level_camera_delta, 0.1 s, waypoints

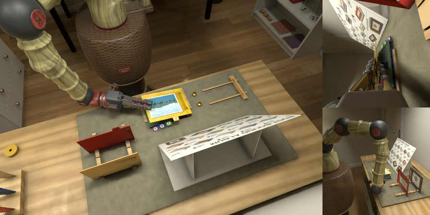R -89 763 472, 98 15 -11, -15 99 -5, 4. Base. Camera 831, -3 85 52, 100 4 0

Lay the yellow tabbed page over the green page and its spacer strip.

R500505501500500500496 B500499500
